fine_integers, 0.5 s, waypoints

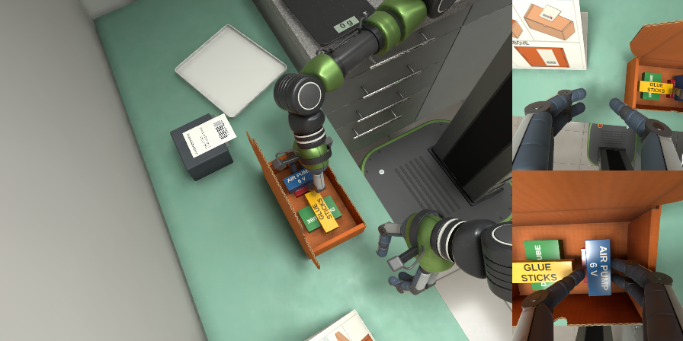R 526 -47 845, 15 0 -99, 5 -100 1, 36, tips 0 -27 145, 12 27 147, -12 26 146. L 493 213 966, 34 0 -94, 0 -100 0, 33, tips 0 26 145, 12 -24 146, -12 -25 147. Base. Camera 669 244 1656, -6 -40 -91, -90 42 -13
52649,-4732,84517,31306,866,2377,3650,0,-2680,14514,1151,2722,14670,-1152,2638,14615,49281,21322,96594,30906,20,5482,3333,0,2568,14532,1152,-2449,14627,-1152,-2503,14652,0,0,0

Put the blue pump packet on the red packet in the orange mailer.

52176,-5322,90222,31169,1295,2573,3714,0,-2691,14510,1151,2677,14660,-1152,2747,14621,50909,19223,97811,31025,-2816,6265,3305,0,2577,14528,1152,-2459,14621,-1152,-2540,14646,-15,-8,0
